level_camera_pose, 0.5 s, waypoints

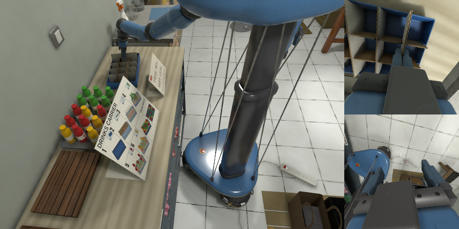R 685 857 1272, 0 100 0, 97 0 25, 94. L -396 876 1295, -20 98 -1, -3 0 100, 7. Base. Camera 1761, -5 76 65, 100 7 0
R671714568500600500597500525094 L401719574480598499497500600007 B500500500

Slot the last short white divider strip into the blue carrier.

L401727574480598499497500600022
